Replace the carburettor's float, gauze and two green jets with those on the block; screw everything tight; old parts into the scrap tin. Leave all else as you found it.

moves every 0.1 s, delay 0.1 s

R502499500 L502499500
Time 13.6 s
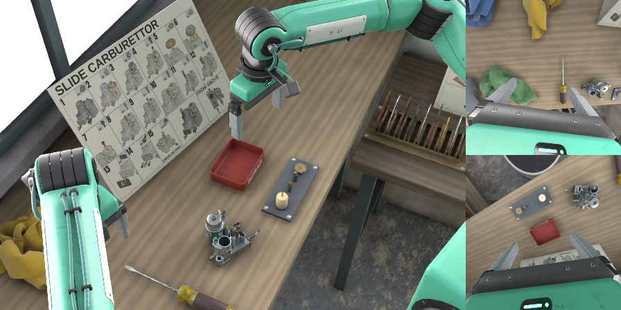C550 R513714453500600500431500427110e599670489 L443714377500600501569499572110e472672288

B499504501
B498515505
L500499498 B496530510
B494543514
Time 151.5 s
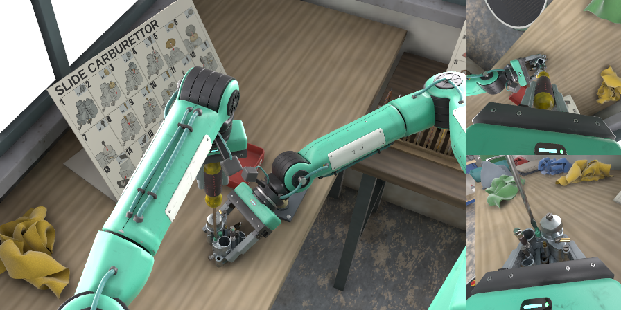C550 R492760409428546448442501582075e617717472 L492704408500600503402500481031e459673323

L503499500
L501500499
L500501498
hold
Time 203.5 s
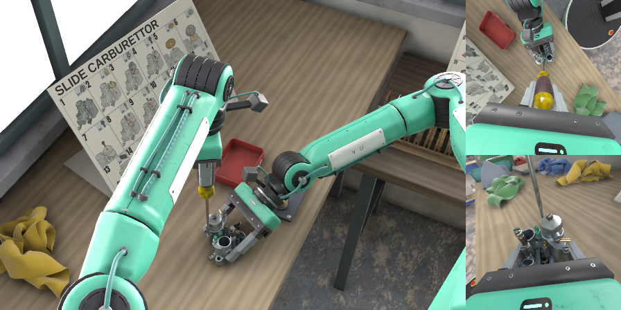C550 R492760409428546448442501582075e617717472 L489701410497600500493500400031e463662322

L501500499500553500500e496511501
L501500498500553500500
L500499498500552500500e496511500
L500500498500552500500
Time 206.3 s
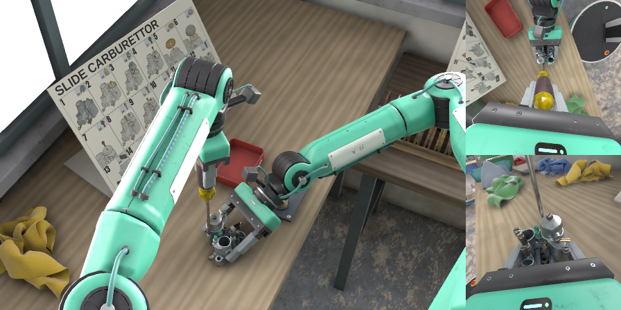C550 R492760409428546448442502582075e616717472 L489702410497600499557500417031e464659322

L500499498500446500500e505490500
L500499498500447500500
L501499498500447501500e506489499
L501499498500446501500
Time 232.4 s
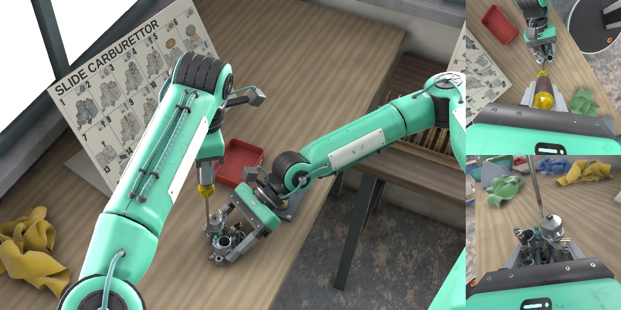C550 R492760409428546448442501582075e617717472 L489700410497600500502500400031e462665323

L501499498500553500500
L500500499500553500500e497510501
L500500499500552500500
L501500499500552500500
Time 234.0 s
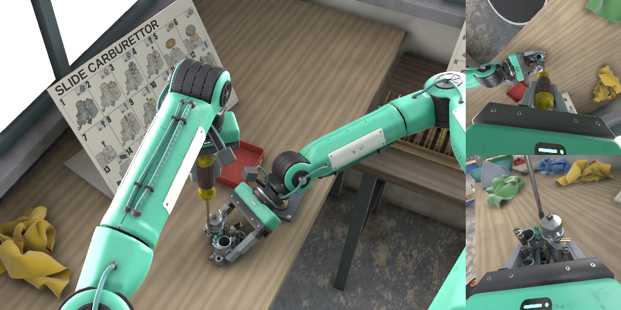C550 R492760409428546448442501582075e617717472 L489702410499600504403500477031e460672324

L500499498500478500500
L500499498501455500500e502493500
L500499498501447500500
L500499498500447500500e503492500
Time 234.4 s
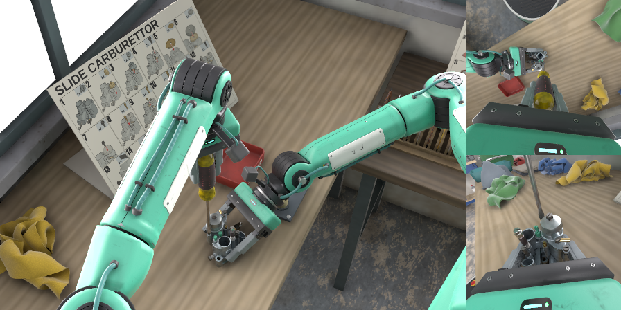C550 R492760409428546448442501582075e617717472 L489702410498600503421500439031e461669323

L500499499500446500500
L500499498500446500500e504491501
L500499498501446500500
L500499498501447500500
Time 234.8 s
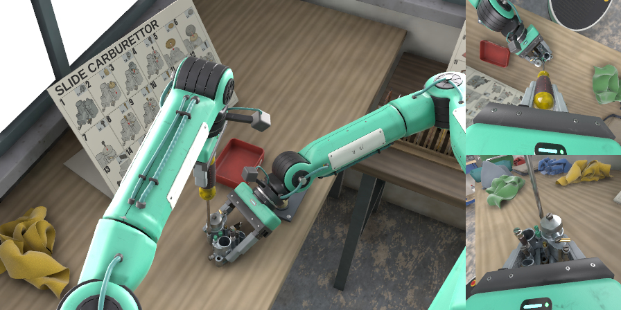C550 R492760409428546448442501582075e617717472 L489702410497600501490500401031e462665323

L500499498500447500500e505491502
L500499498500446500500
L501499498500446501500e504492501
L501499498500446501500e505490502
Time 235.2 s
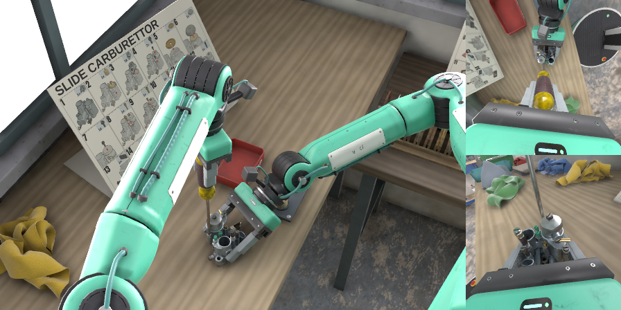C550 R492760409428546448442501582075e617717472 L489702410498600498565500424031e464661323

L501499498500447500500
L500499498500447500500e504491499
L500499498500447500500
L501498498500451501500
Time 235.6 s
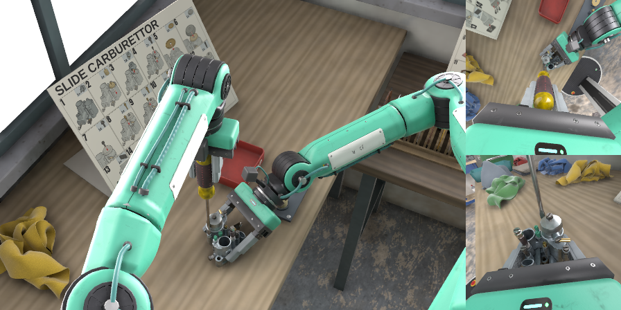C550 R492760409428546448442501582075e617717472 L489702410500600497600500494031e465657322

L501495498500472501500e504493500
L500493498500499500500e503496501
L499494498500525500500e500503503
L499497499500544500500e497510505
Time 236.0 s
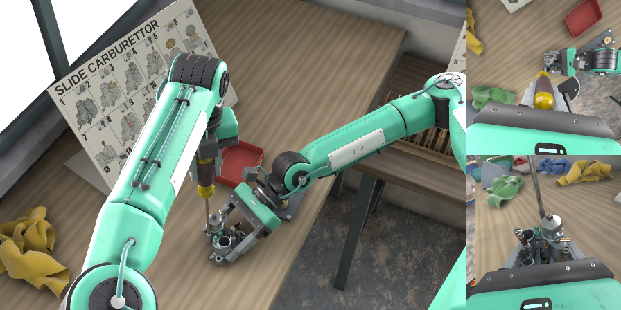C550 R492760409428546448442501582075e617717472 L489700410501600497598500519031e466655322

L500499499500551500500
L500499499500552500500e497511504
L500499498500552500500
L500498498500552500500
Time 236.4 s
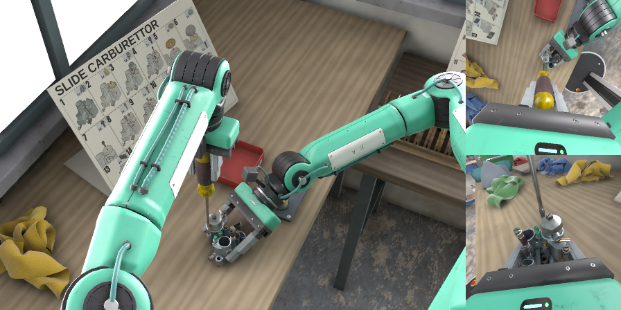C550 R492760409428546448442501582075e617717472 L489700410498600497585500447031e464660323

L500499498500552500500e497510502
L500499499500552500500
L500499499500553500500e497509502
L500500499500553500500
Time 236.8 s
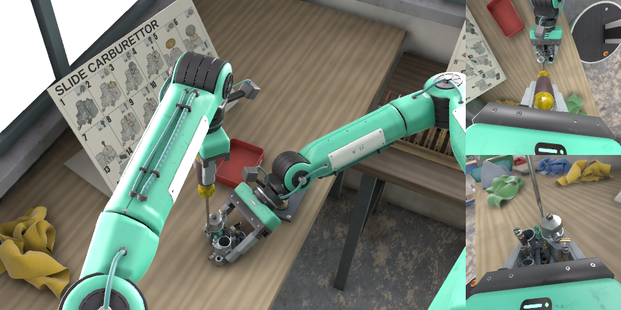C550 R492760409428546448442501582075e617717472 L489700410497600499522500402031e463664323

L500500499500552500500
L501500499500552500500e497510501
L501500499500552500500
L501499498501552500500e497509500
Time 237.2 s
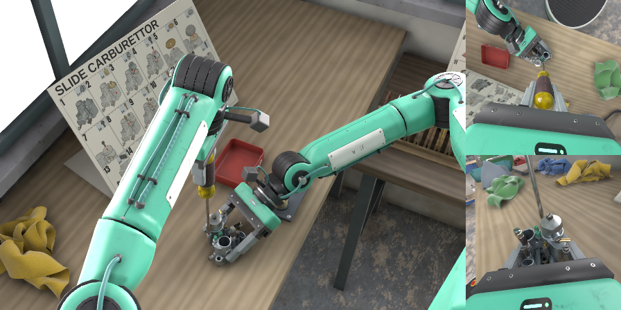C550 R492760409428546448442501582075e617717472 L489700410497600502446500416031e461668324

L500500498500552500500
L500500498500549500500
L501500499500531500500e499506502
L501501499
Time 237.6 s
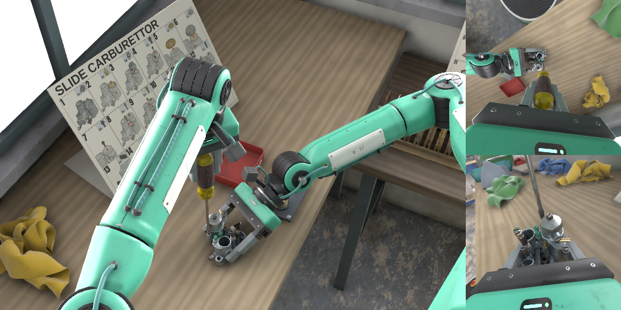C550 R492760409428546448442501582075e617717472 L489701410499600504404500473031e460672324

hold
L502500499500500500500
L503500500
hold
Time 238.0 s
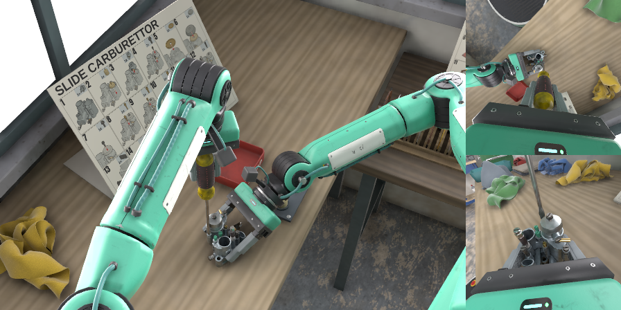C550 R492760409428546448442501582075e617717472 L489701410498600504403499477031e460671324

L501501499
L499501498
hold
hold
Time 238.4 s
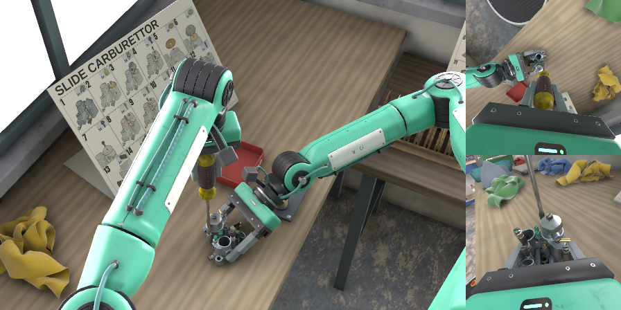C550 R492760409428546448442501582075e617717472 L489702411499600503403500477031e460672324

hold
L500499498500478500500
L499499497501455500500e501493498
L499499497501447500500
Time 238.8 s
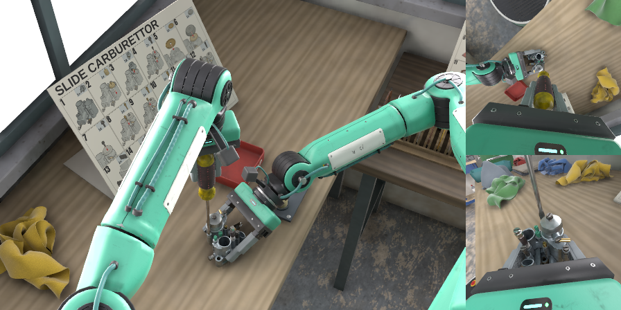C550 R492760409428546448442501582075e617717472 L489702411498600503411500455031e460670323

L500499498500447500500e503492500
L500499499500446500500
L500499498500446500500e504491501
L500499498500447500500
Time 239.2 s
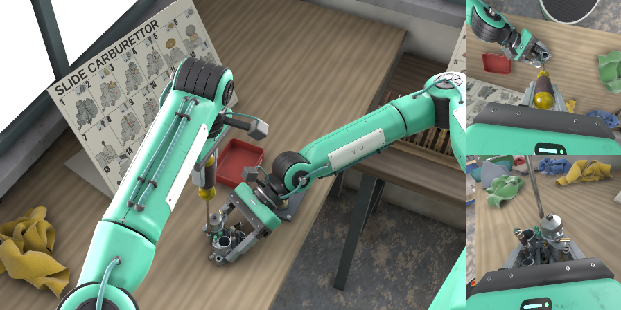C550 R492760409428546448442501582075e617717472 L489702410497600501470500405031e462667323

L500499498500447500500
L501499498500446500500e504491501
L501499498500446500500
L501499498500447500500e504491500
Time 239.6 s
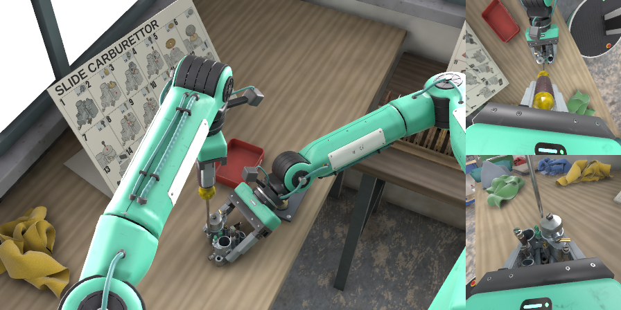C550 R492760409428546448442501582075e617717472 L489702410497600498548500412031e463663323

L501499498500447500500
L501499498500446500500
L501499498500446500500e504491499
L501499498500446500500
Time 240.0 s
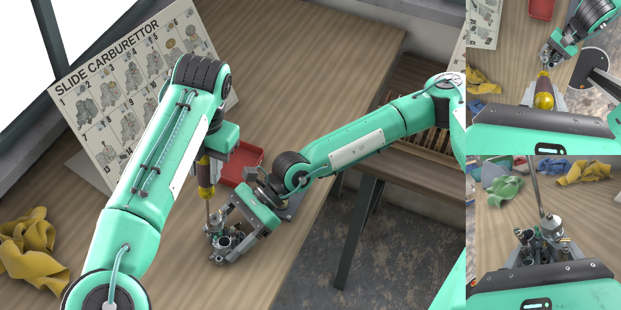C550 R492760409428546448442501582075e617717472 L489702410499600497597500474031e465659322

L501498498500451500500
L500495498500473500500
L500493498500499500500e502497501
L500494499500525500500e501501503
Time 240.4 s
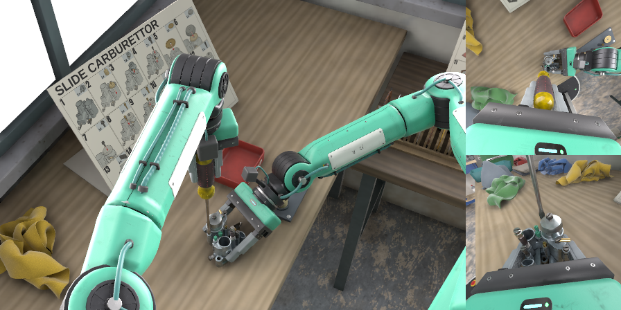C550 R492760409428546448442501582075e617717472 L489701410501600497596500527031e465656322

L500497499500544500500e499507504
L499499499500551500500
L499499498500552500500
L500499498500552500500e497509502
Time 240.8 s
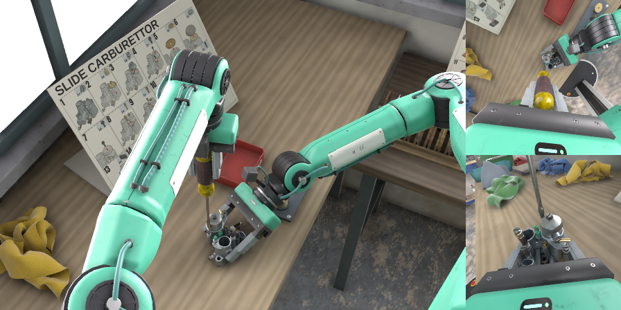C550 R492760409428546448442501582075e617717472 L489700410499600497593500464031e464660323

L500499498500552500500
L500498499501552500500
L500499499501552500500e496510501
L500500499500553500500
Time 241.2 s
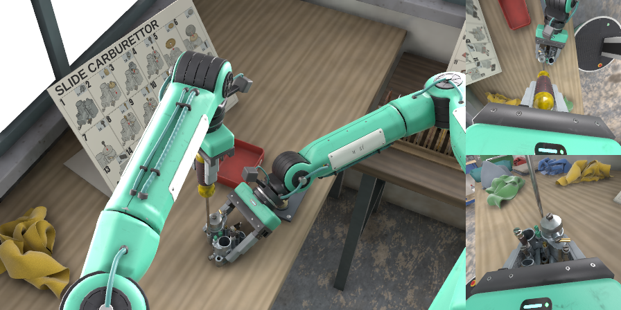C550 R492760409428546448442501582075e617717472 L489700410497600499541500409031e463664323

L501499499500553500500
L500500499500552500500e497509501
L500500498500552500500
L500500498500552500500
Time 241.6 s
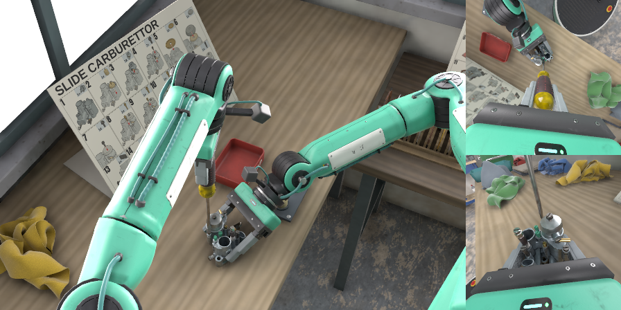C550 R492760409428546448442501582075e617717472 L489700410497600501464500407031e461668323

L501500499500552500500e499502498
L501500499500553500500e500495496
L501499498501549500500
L500500498501530500500
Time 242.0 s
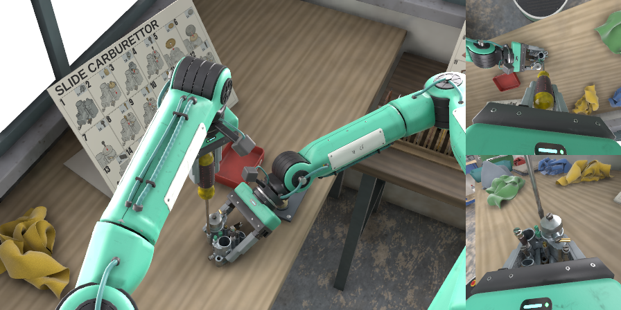C550 R492760409428546448442501582075e616717472 L489701410498600503409500460031e460668322

L500501499500511500500
hold
L502499500
L503500500
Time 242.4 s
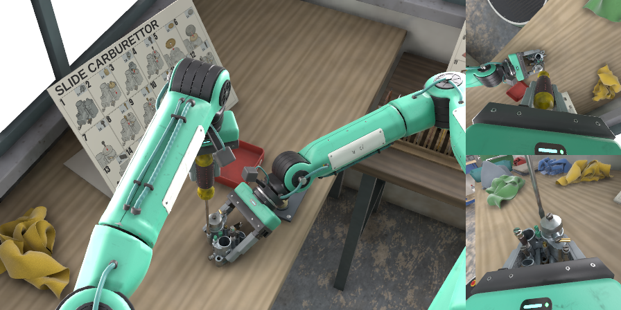C550 R492760409428546448442501582075e617717472 L489701410499600504403500477031e460669323

hold
L501500499
L500500498
hold
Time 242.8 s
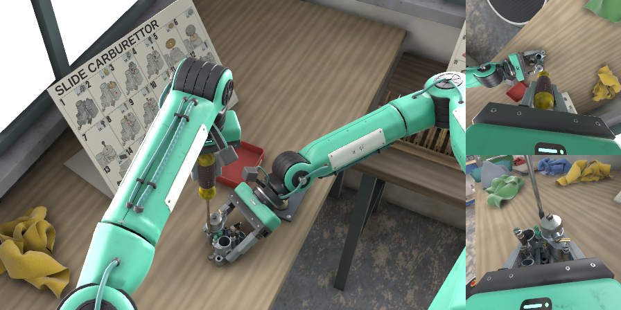C550 R492760409428546448442501582075e617717472 L489702411498600503403499477031e461669323

L500500498
hold
hold
L500499498500478499500e501495499
L499499498501456499500
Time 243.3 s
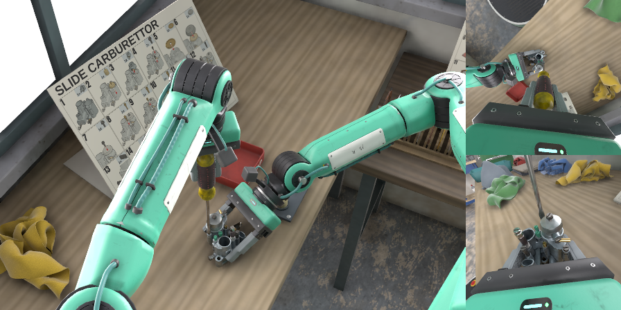C550 R492760409428546448442501582075e617717472 L489702411499600504404500473031e461668323

L500499498501447499500e503491499
L500499498500446500500
L500499498500446500500e505489501
L500499498500447500500
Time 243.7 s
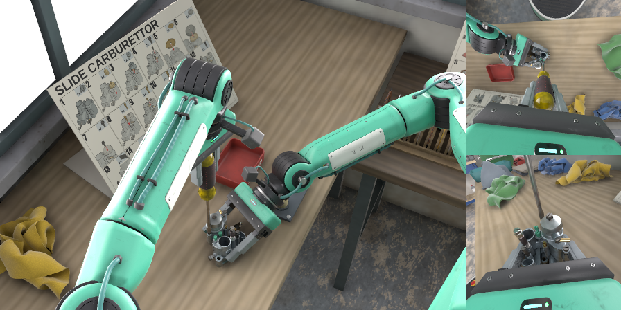C550 R492760409428546448442501582075e617717472 L489702410497600502452500412031e462664322

L500499498500447500500
L500499498500446500500e505491502
L500499498500446500500
L501499498500446500500e505490501
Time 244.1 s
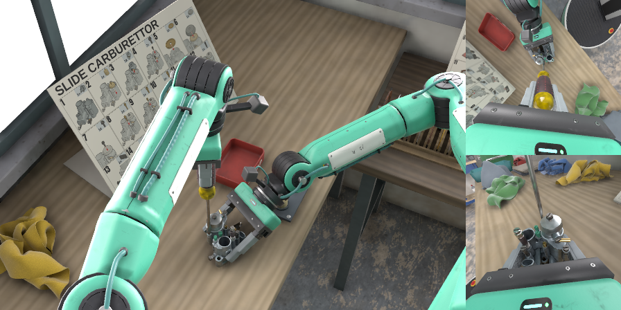C550 R492760409428546448442501582075e617717472 L489702410497600499530500405031e464660322

L501499498500447500500
L501499498500447500500e506489500
L501499498500446500500
L501499498500446500500
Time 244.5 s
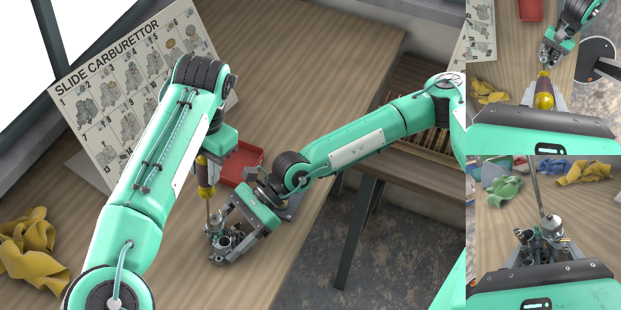C550 R492760409428546448442501582075e617717472 L489702410499600497589500455031e466655321

L501499498500447500500e505490500
L501498498500451500500
L501495498500473500500
L500493498500499500500
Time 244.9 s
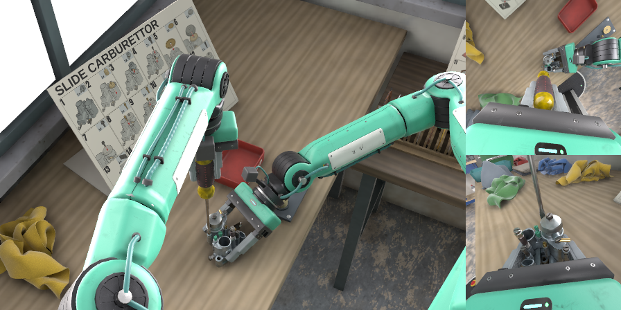C550 R492760409428546448442501582075e617717472 L489701410501600497596500526031e468651321

L499494498500525500500e500504503
L499497499500543500500e497509504
L500498499500551500500
L500499498500552500500e495512504
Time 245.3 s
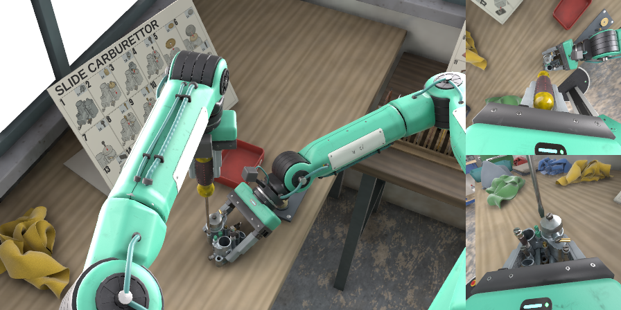C550 R492760409428546448442501582075e617717472 L489700410500600497599500483031e467654322

L500499498500552500500
L500499499500552500500e496511502
L500499499500553500500
L500499498500553500500e496510501
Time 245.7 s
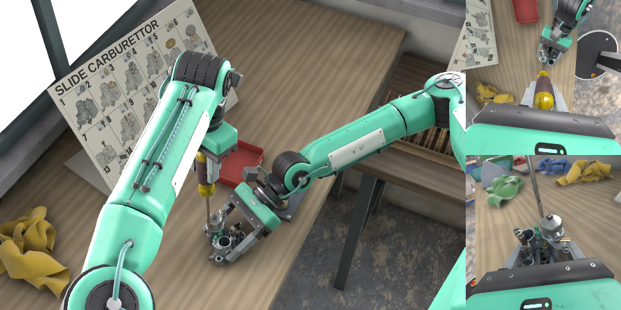C550 R492760409428546448442501582075e617717472 L489700410497600498558500418031e465658322

L500500499500552500500
L500499499501552500500
L500500499501552500500e495512501
L500500498500552500500
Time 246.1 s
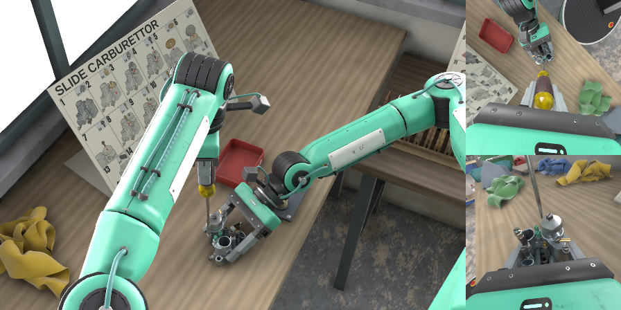C550 R492760409428546448442501582075e617717472 L489700410497600501482501402031e462663322

L501500498500552500500e496511502
L501500499500552500500
L500500499500553500500e497511502
L501500499500549500500
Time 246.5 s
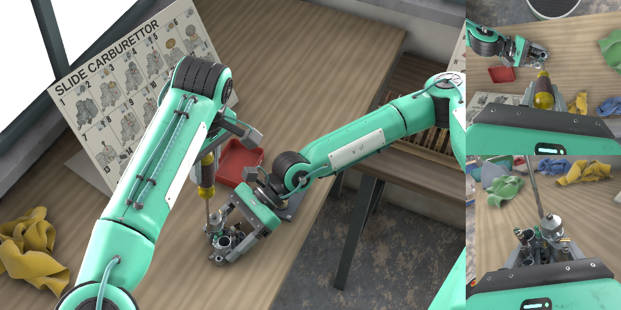C550 R492760409428546448442501582075e617717472 L489700410498600503418500443031e461667322

L500500498500530500500
L501501498500511500500
L501500499
L502500500
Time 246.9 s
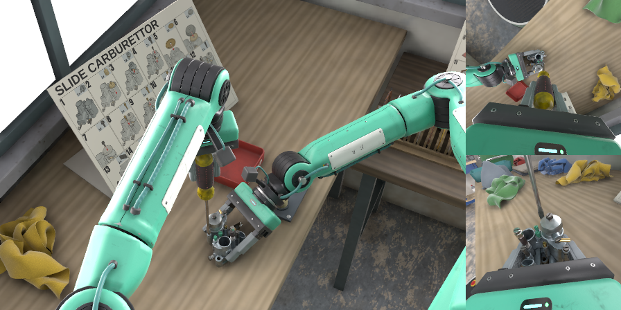C550 R492760409428546448442501582075e617717472 L489701410499600504403500477031e460669323

L503500501
hold
L501501499
L500500498
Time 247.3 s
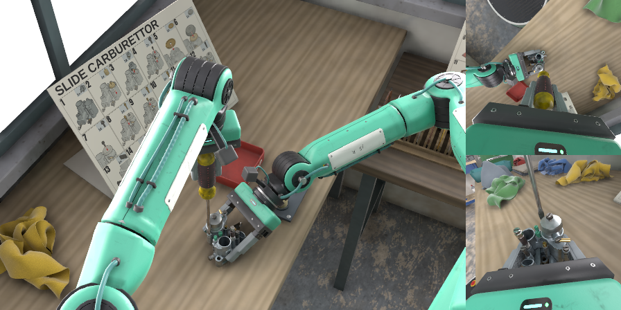C550 R492760409428546448442501582075e617717472 L490701411498600503403499477031e461669324

L500500497
hold
hold
L500500499
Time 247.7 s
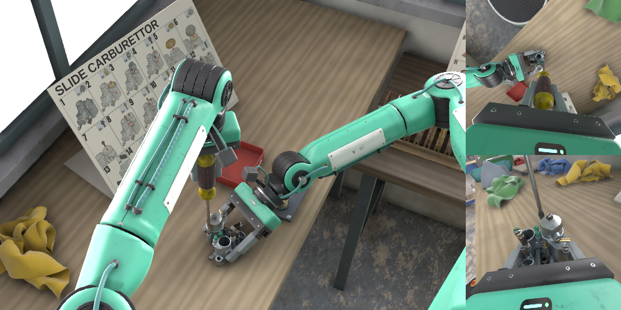C550 R492760409428546448442501582075e617717472 L489701410499600504403500477031e460670323

L500500499500497499500
L500499498500478499500e501496499
L500499498501457500500
L500499498501448500500e503491499
